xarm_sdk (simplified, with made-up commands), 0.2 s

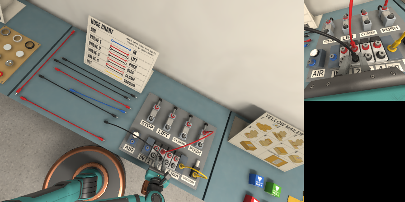R 467 -200 86, 72 26 -64, 34 -94 0, 27. Base. Camera 369 -26 961, 33 9 -94, 68 -72 17
arm.set_servo_cartesian([466.6, -199.7, 86.4, -179.9, -50.1, 19.7])
arm.set_gripper_position(205)
base.move(0.0, 0.0, 0.0)

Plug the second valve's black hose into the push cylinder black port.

arm.set_servo_cartesian([442.7, -207.4, 106.7, -179.9, -50.3, 19.7])
